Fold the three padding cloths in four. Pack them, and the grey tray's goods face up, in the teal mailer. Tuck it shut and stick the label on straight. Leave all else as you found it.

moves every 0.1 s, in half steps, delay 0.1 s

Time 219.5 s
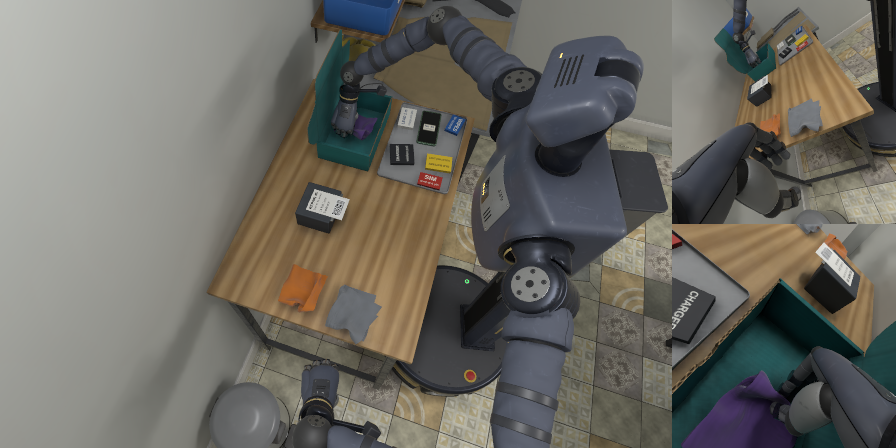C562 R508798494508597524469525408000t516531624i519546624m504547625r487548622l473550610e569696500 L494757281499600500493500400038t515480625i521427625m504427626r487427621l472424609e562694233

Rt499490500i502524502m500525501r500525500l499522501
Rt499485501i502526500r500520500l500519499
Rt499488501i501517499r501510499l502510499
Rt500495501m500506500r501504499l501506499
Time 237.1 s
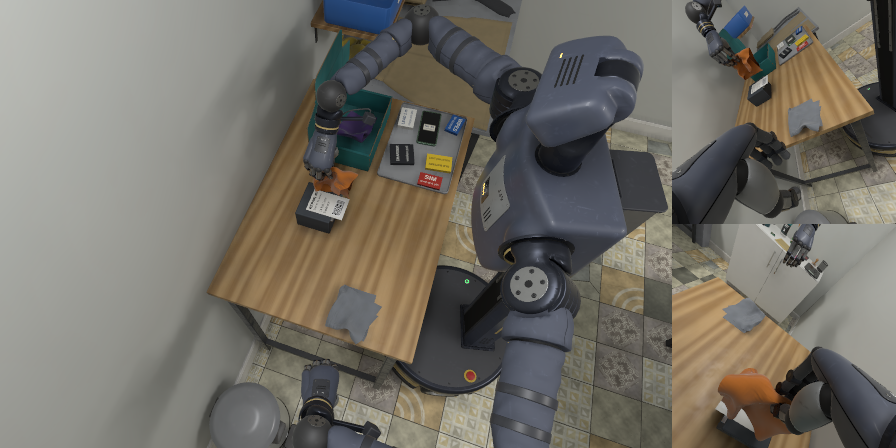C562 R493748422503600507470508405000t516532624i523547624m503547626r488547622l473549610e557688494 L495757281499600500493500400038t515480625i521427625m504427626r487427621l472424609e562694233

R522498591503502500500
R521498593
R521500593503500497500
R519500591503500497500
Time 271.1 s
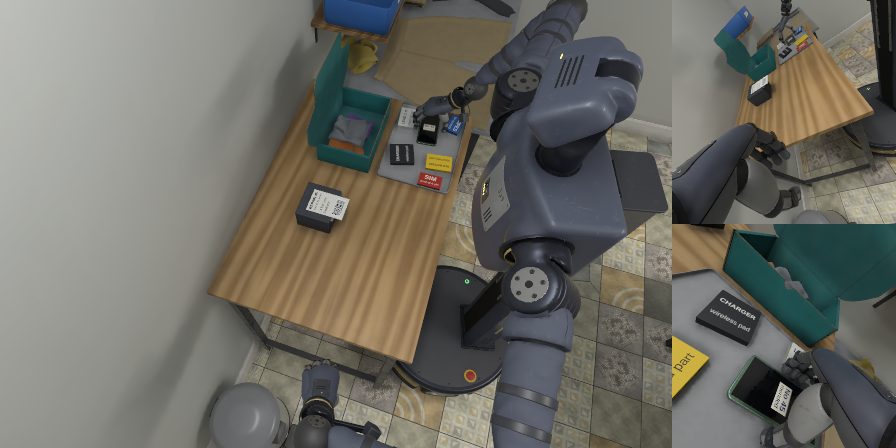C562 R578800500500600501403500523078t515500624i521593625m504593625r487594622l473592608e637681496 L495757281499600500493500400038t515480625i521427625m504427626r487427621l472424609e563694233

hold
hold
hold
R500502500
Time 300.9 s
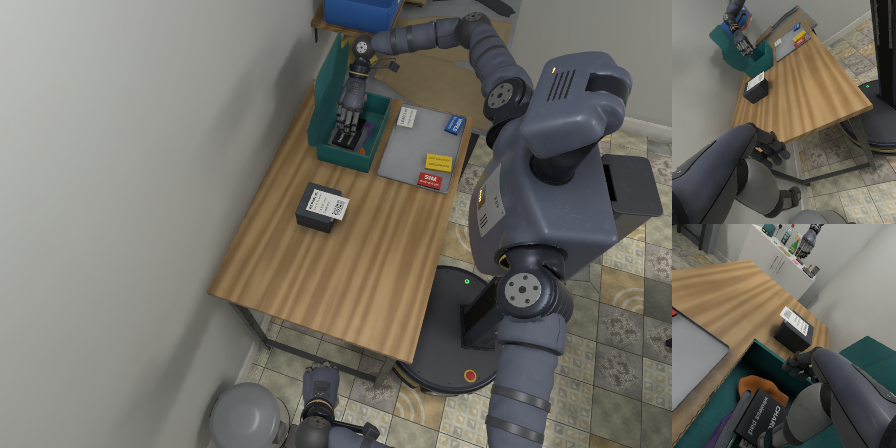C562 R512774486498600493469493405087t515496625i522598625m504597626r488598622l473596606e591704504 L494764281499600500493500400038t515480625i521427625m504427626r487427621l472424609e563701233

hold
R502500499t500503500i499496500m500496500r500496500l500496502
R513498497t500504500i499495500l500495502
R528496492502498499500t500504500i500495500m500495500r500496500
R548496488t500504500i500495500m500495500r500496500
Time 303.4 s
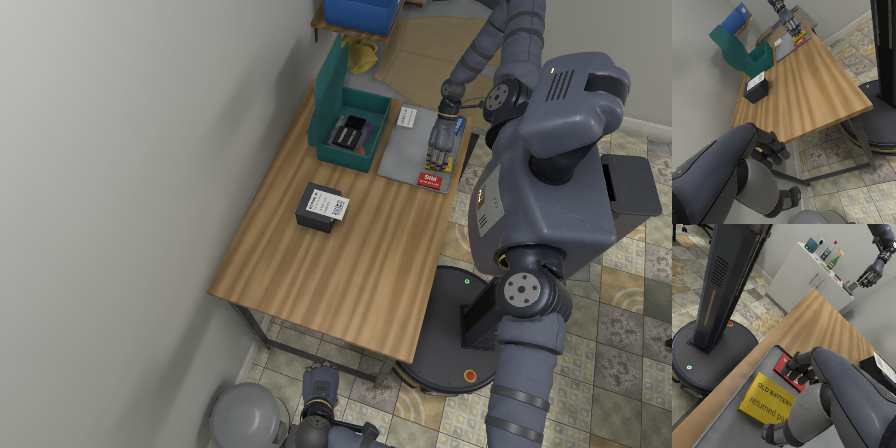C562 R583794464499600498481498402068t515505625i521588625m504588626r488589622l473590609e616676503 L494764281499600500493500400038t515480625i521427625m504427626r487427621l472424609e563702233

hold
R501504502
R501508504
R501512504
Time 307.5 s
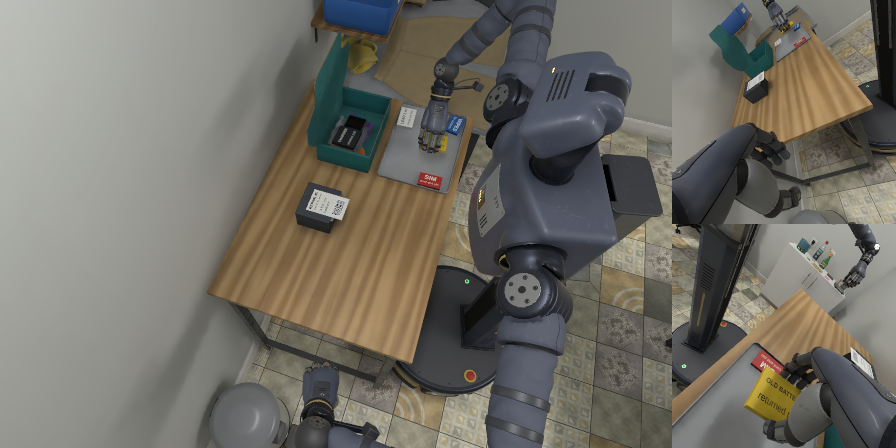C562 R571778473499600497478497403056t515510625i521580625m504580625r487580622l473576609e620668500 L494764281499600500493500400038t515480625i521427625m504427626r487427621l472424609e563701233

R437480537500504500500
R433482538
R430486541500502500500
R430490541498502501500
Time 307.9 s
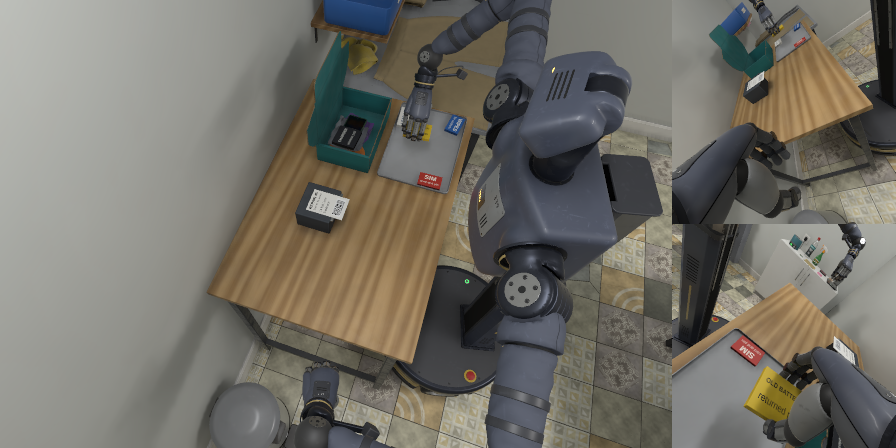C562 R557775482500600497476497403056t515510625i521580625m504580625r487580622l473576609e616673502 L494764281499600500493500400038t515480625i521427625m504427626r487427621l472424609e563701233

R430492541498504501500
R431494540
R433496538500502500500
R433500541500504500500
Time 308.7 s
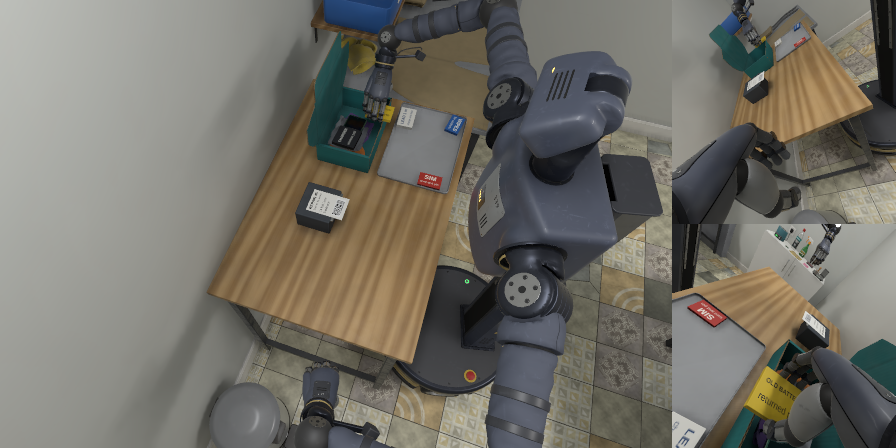C562 R527774500499600494471494404055t515510625i521580625m504580625r487580622l473576609e599696506 L494764281499600500493500400038t515480625i521427625m504427626r487427621l472424609e563701233

R443510535501504502500
R455516528498504501500
R464526520
R473548515498502501500
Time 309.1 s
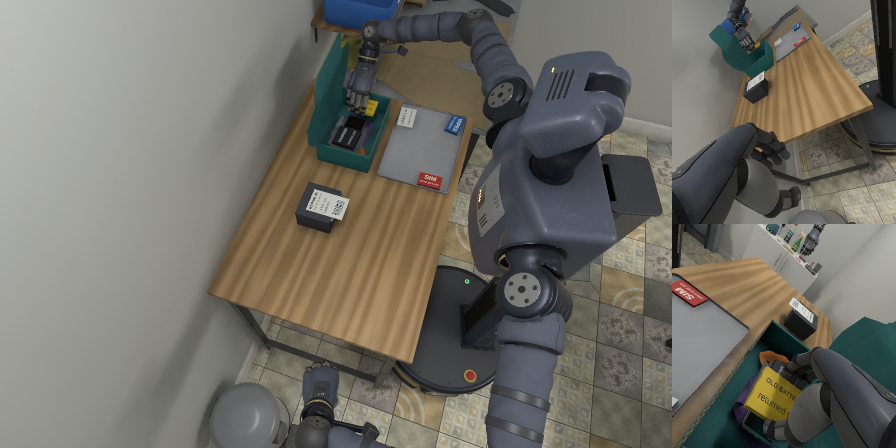C562 R518777506498600494469493405055t515510625i521580625m504580625r487580622l473576609e589706504 L494764281499600500493500400038t515480625i521427625m504427626r487427621l472424609e563701233

R479568512497502503500
R490570506
R496560501498500501500
R500544500
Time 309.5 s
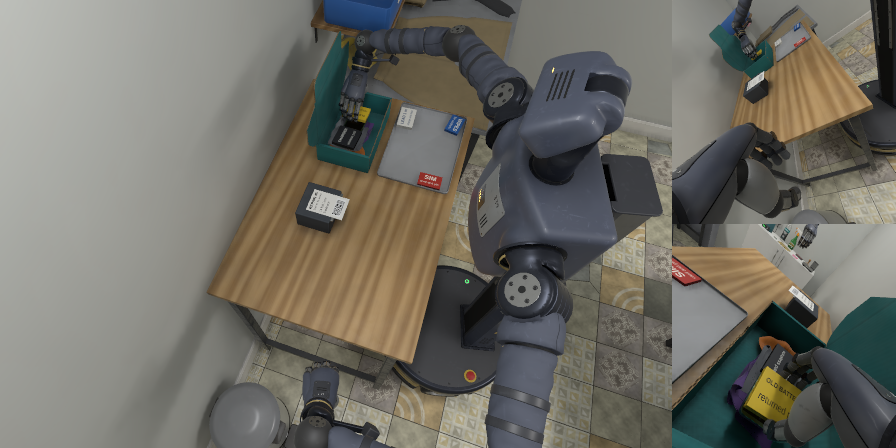C562 R514792508497600491468491406055t515510625i521580625m504580625r487580622l473576609e581715500 L494764281499600500493500400038t515480625i521427625m504427626r487427621l472424609e563701233

R500528500
R500514500
hold
hold
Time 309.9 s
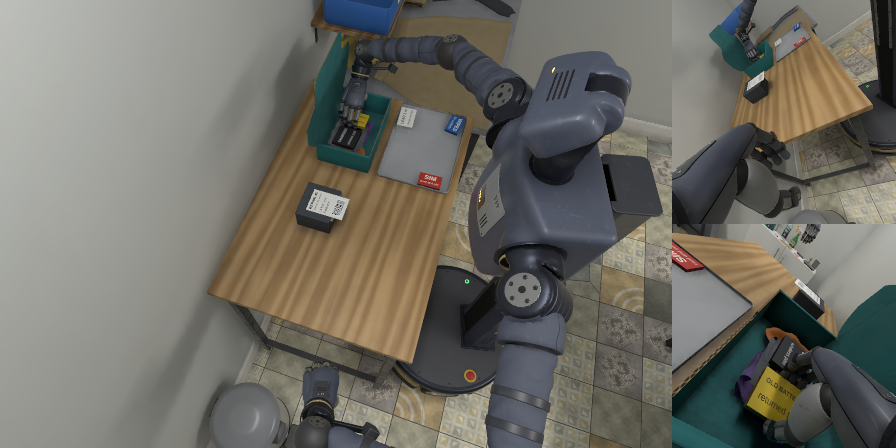C562 R514796508497600491468491406055t515510625i521580625m504580625r487580622l473576609e579718499 L494764281499600500493500400038t515480625i521427625m504427626r487427621l472424609e563701233

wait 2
R500502500
R500506500
R500508500
R500508500
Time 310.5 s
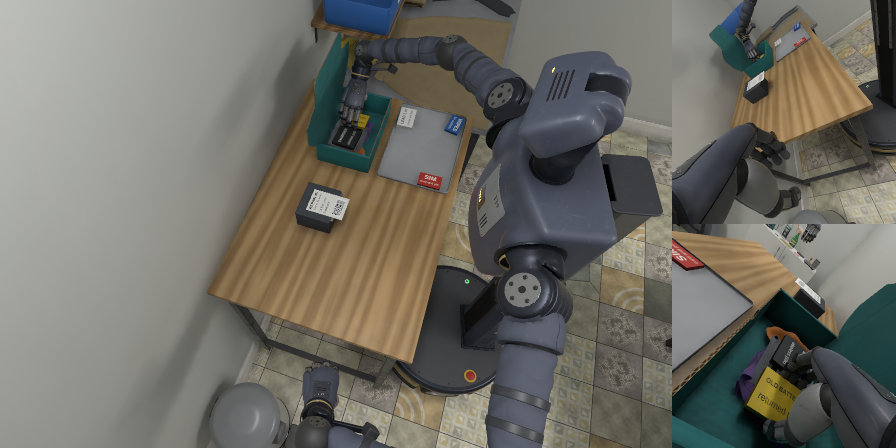C562 R514797508497600491468491406055t515510625i521580625m504580625r487580622l473576609e579718498 L494764281499600500493500400038t515480625i521427625m504427626r487427621l472424609e563701233

hold
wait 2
R500506500t500508500i500496500m500498500r500499500
Rt499500500i500499500m501500500r500499500
Rt500498500i500501500m500502500r500502500l500502500
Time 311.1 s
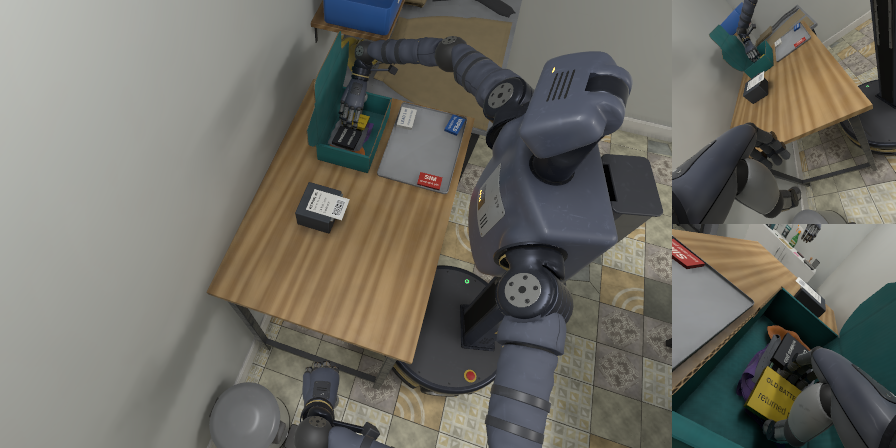C562 R514797508497600491468491406057t515508625i521581625m505580625r487580622l473577609e578719498 L495764281499600500493500400038t515480625i521427625m504427626r487427621l472424609e563701233

Rt500498500i500503500m500503500r500503500l500503500
Rt500497500i500504500m500504500r500505500l500505500
Rt500497500i500504500m500504500r500504500l500504500
Rt500498500m500504500
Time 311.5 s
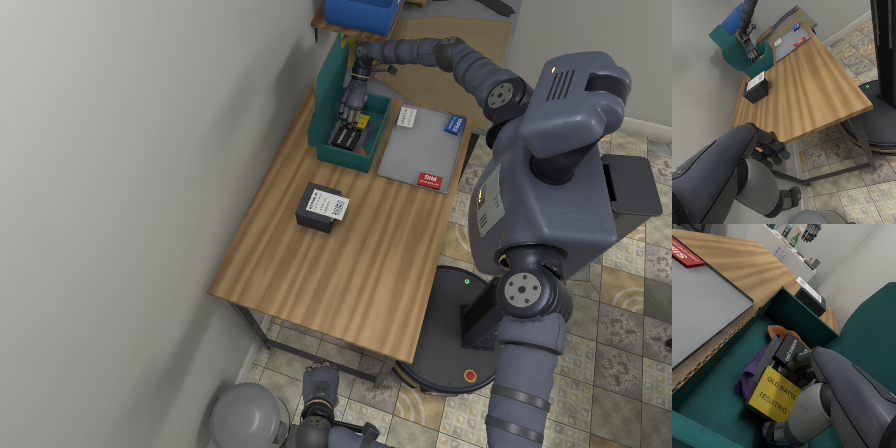C562 R514798508497600491468491406063t515506625i521584625m504584625r487585622l472581609e578719498 L495764281499600500493500400038t515480625i521427625m504427626r487427621l472424609e563701233

Ri500503500
Rm500503500
hold
hold
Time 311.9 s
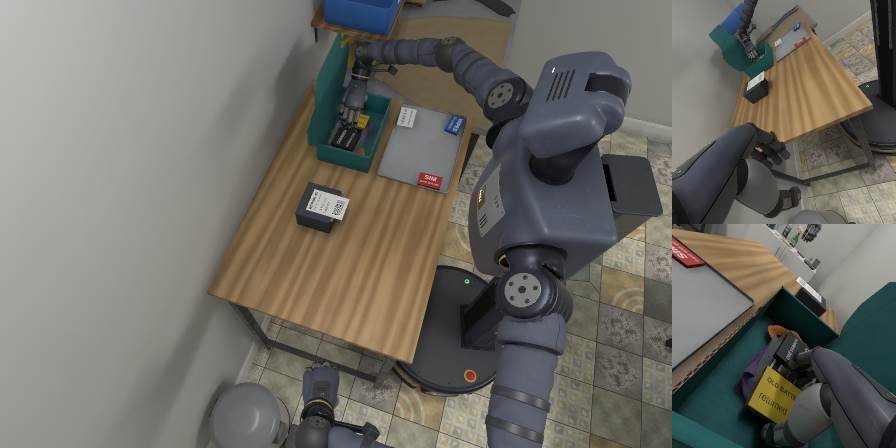C562 R514798508497600491468491406067t515505625i521586625m504587625r487586622l472582609e578719498 L494764281499600500493500400038t515480625i521427625m504427626r487427621l472424609e563701233

hold
hold
Rm500500501
hold
hold
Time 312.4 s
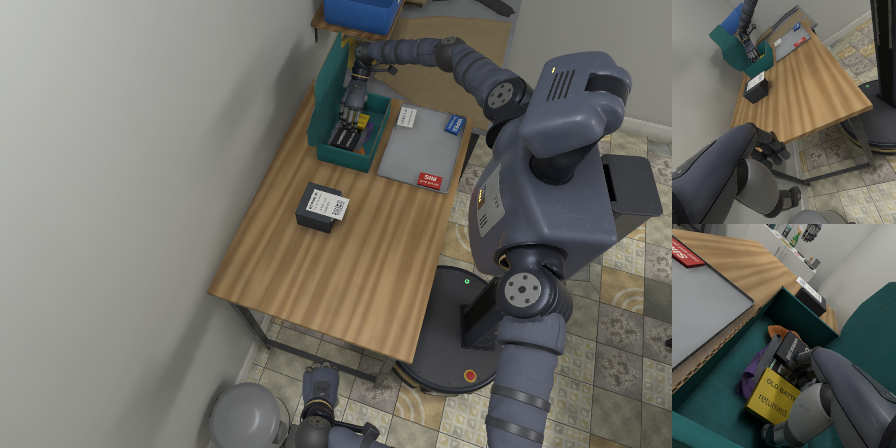C562 R514798508497600491468491406067t515505625i521587625m504586625r487586622l472582609e578719498 L494764281499600500493500400038t515480625i521427625m504427626r487427621l472424609e563701233

Ri500499500m499500500
R500496500
R500484500502500499500
R500468500
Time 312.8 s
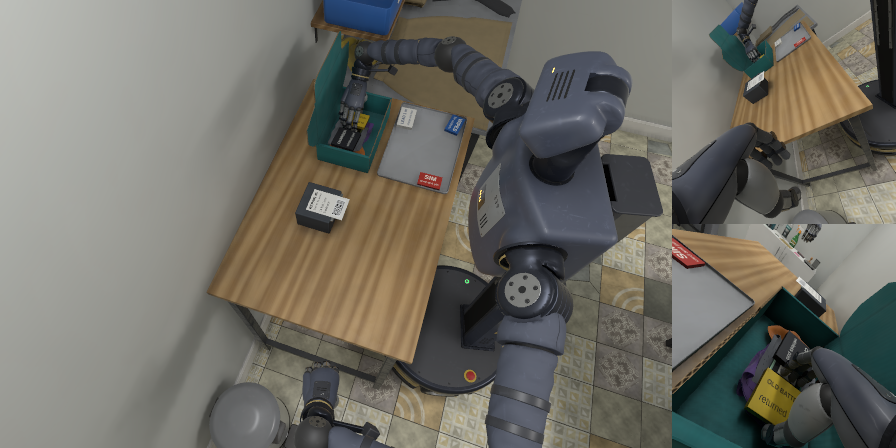C562 R514797508497600491468491406067t515505625i521586625m504586625r487586622l472582609e579718499 L494764281499600500493500400038t515480625i521427625m504427626r487427621l472424609e563701233

R502452499502500499500m501500500
R502444499506500498500t500501500i500501500r500502500l500504500
R503442497509498498500m500501500l501504500
R509442495509498498500t500502500
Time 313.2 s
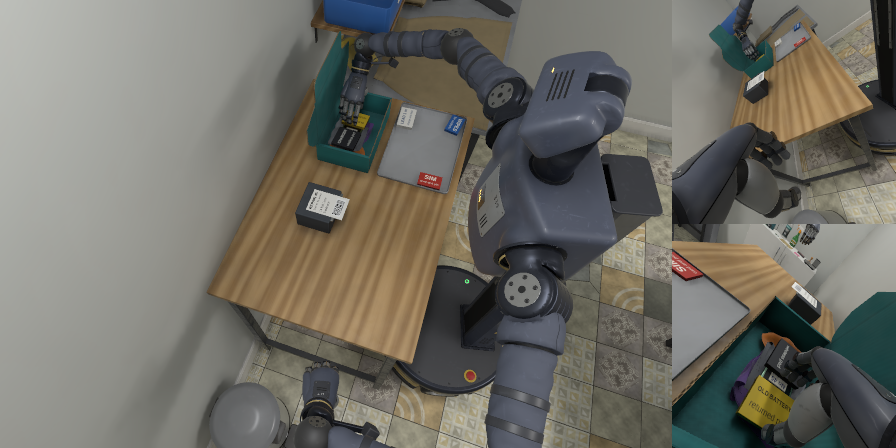C562 R514787508498600495468495405067t515505625i521586625m504586625r487587622l472585609e584711502 L495764281499600500493500400038t515480625i521427625m504427626r487427621l472424609e563701233

R515444493510500497500
R518450493510500497500l500501500
R518462493507498496500
R512476495
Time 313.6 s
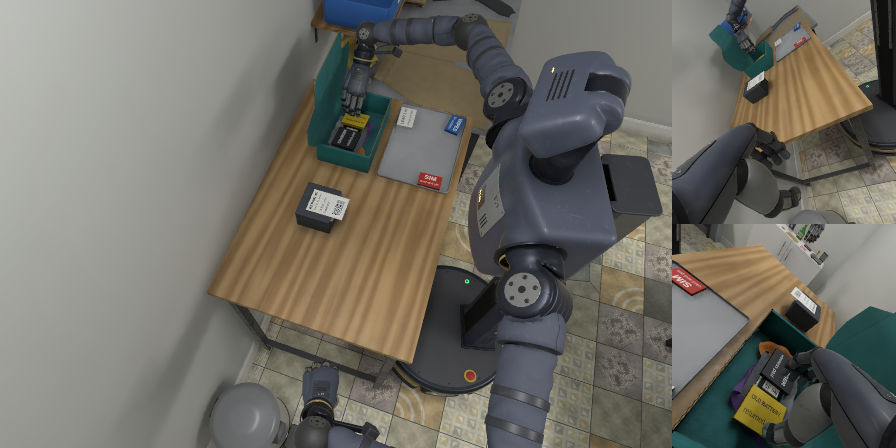C562 R518776507501600502469503405066t515506625i521587625m504587625r487587622l473587609e591703505 L495764281499600500493500400038t515480625i521427625m504427626r487427621l472424609e563701233

R506490498502500499500l500501500
hold
Rl500501500
Rl499501500
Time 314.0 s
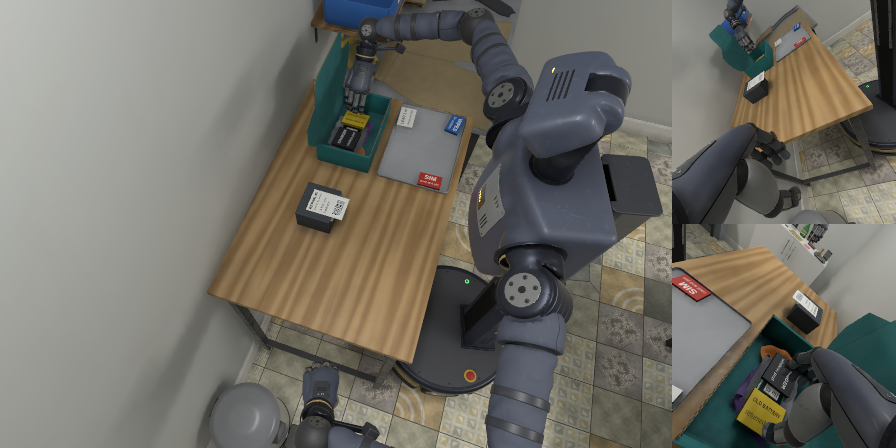C562 R519774506502600504469504405066t515506625i521587625m504587625r487587622l473588609e592702505 L494764281499600500493500400038t515480625i521427625m504427626r487427621l472424609e563701233

R506498500t500492500i500508500m500508500r500508500l499508497
R518496503t500486500i500514500m500515500r500515500l499513495
R535496504r500512499
R552494506498498501500i500507500r500507499
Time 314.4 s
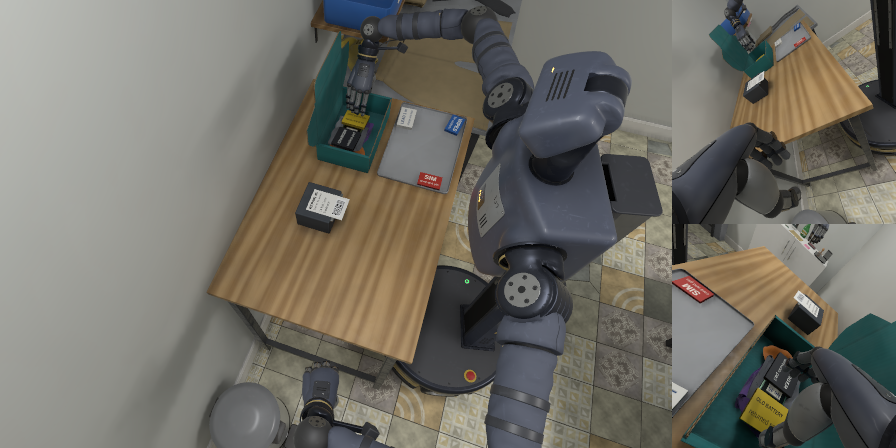C562 R524773507502600504469504405093t515493625i521601625m504601625r487601622l472601604e595699505 L494764281499600500493500400038t515480625i521427625m504427626r487427621l472424609e563701233

R566494507i500502500
R576496509500496500500
R580498511500496500500
R577500513498496501500
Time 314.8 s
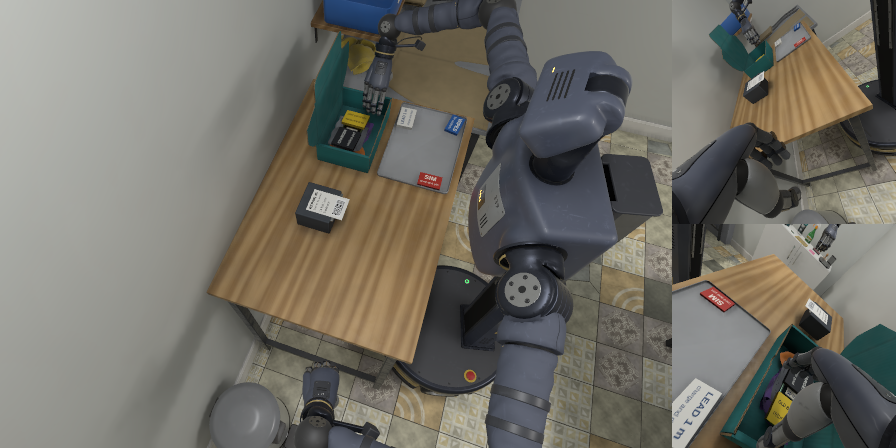C562 R540772509501600504472504404095t515492624i521602625m504602625r487602621l472601604e605688506 L495764281499600500493500400038t515480625i521427625m504427626r487427621l472424609e563701233

R577510513497496500500e530462495
R577528513496496501500e525476495
R570544514496496501500
R560556515496496501500
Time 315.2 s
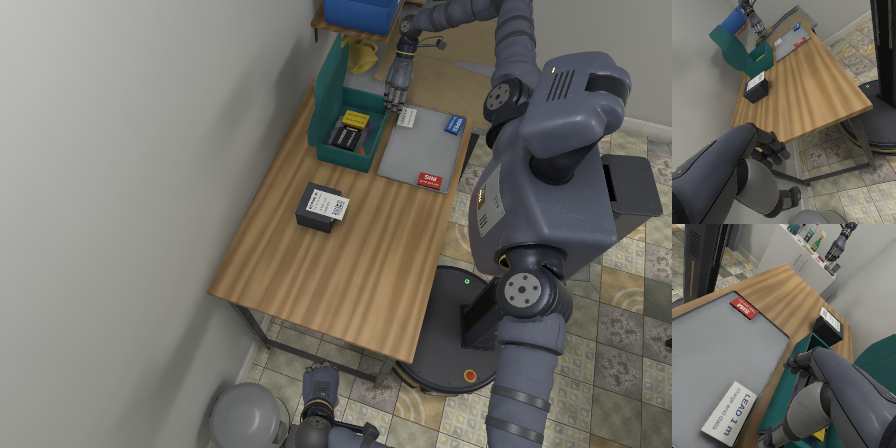C562 R556779512500600501475501403095t515492624i521602625m504602625r487602621l472601604e610682505 L495764281499600500493500400038t515480625i521427625m504427626r487427621l472424609e563702233

R543562511
R526562506497498500500
R515556503497498500500
R507544502
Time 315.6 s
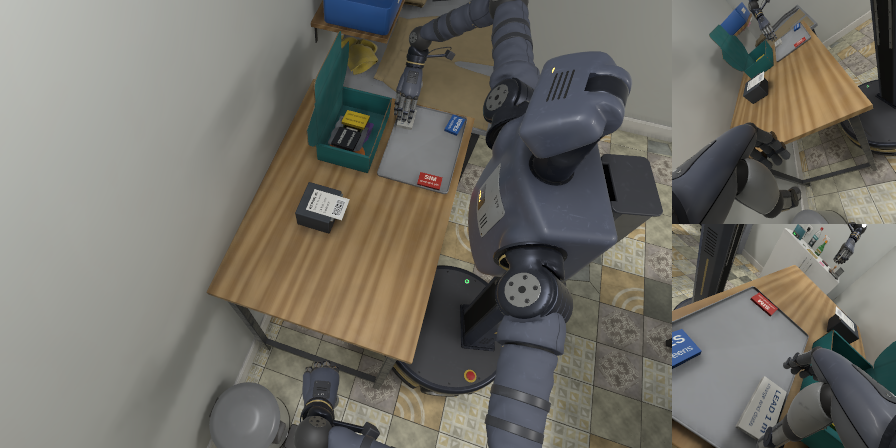C562 R561792513499600498476498403095t515492624i521602625m504602625r487602621l472601604e607687505 L494764281499600500493500400038t515480625i521427625m504427626r487427621l472424609e563701233

R503528500
R500512500500500500500
hold
hold
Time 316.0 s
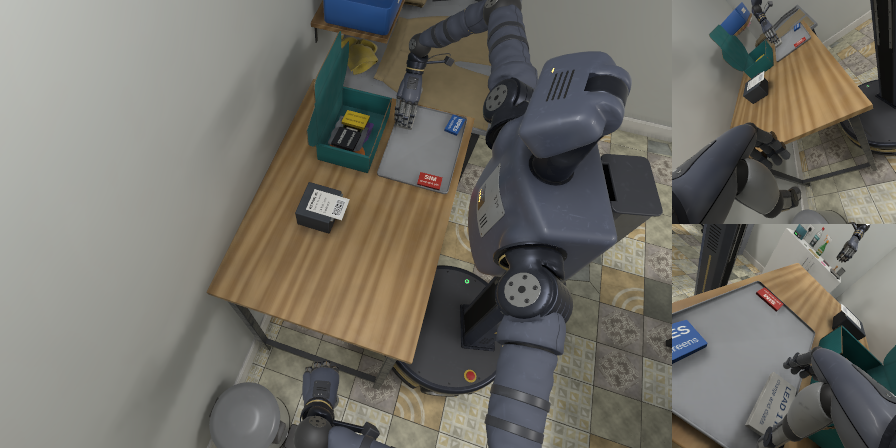C562 R561794513499600498476498403095t515492624i521602625m504602625r487602621l472601604e606690506 L494764281499600500493500400038t515480625i521427625m504427626r487427621l472424609e563701233

R500504497
R500508497
R500514497
R500518500
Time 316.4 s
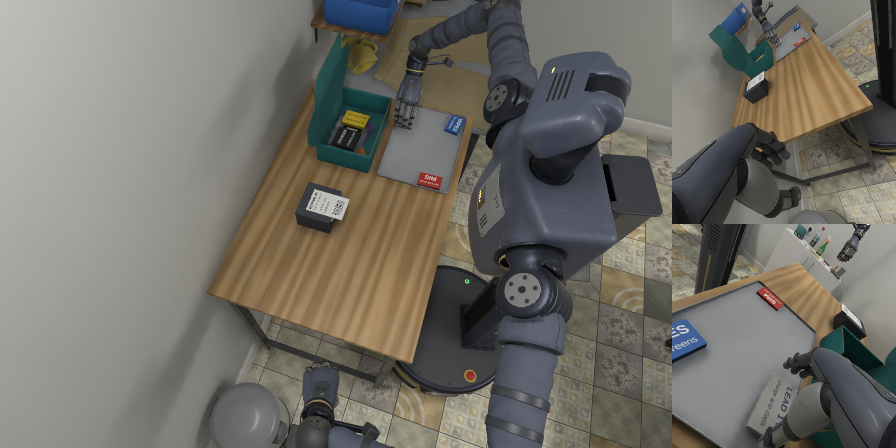C562 R561796512499600498476498403095t515492624i521602625m504602625r487602621l472601604e605691506 L494764281499600500493500400038t515480625i521427625m504427626r487427621l472424609e563701233

R500520500
R500518500
R500514500
R500510500
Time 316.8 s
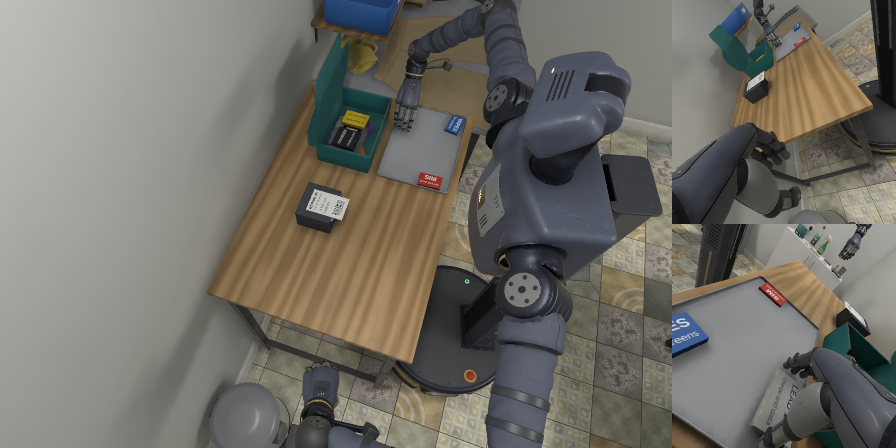C562 R561800512499600498476498403095t515492624i521602625m504602625r487602621l472601604e604694506 L494764281499600500493500400038t515480625i521427625m504427626r487427621l472424609e563702233

R500506500
hold
hold
Rt500503500i500496500m500496500r500495500l501497502
Rt500504500i500495500m500495500
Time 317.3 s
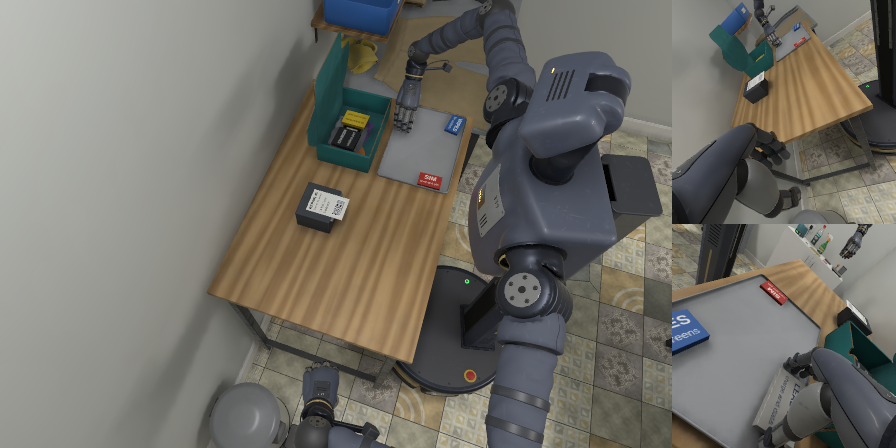C562 R561800512499600498476498403093t515493625i521600626m504601625r487601621l472600604e603694506 L494764281499600500493500400038t515480625i521427625m504427626r487427621l472424609e563702233

Rt500504500i500496500m500495500r500495500
Rt500504500i500496500m500495500r500494500l500499501
Rt500504500i500496500m500495500
Rt500499500i500501500m500495500r500494500l500497501
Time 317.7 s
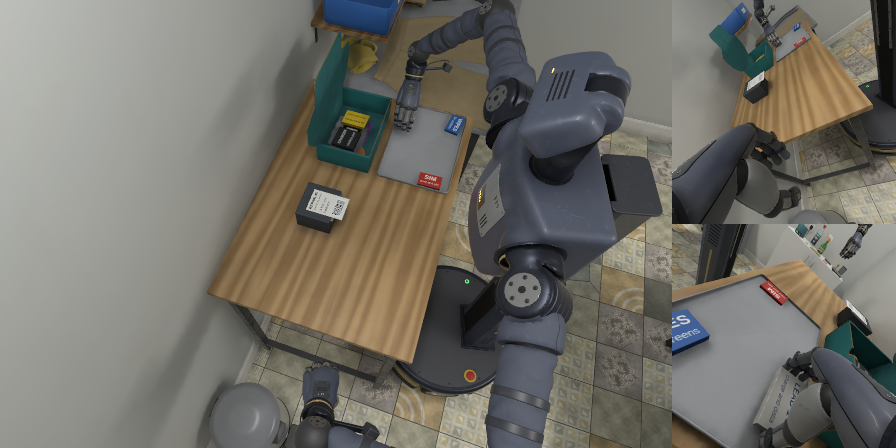C562 R561800512499600498476498403083t515497624i521595625m504594625r487593621l473597606e603694506 L494764281499600500493500400038t515480625i521427625m504427626r487427621l472424609e563702233

Rt500501500i500501500m501500500l500494502
Rt500507501i500497500r500499500
Rt500513502i500494501m500499500r500498500
hold
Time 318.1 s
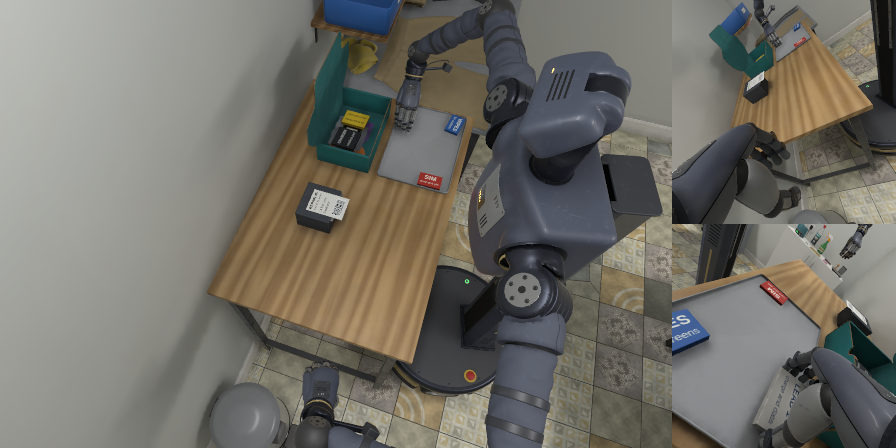C562 R561800512499600498476498403082t516498625i521595625m504594625r487593621l473588609e603694506 L494764281499600500493500400038t515480625i521427625m504427626r487427621l472424609e563702233

Rt499511501i500495501m500497500
Rt499510501
Ri500494500
hold
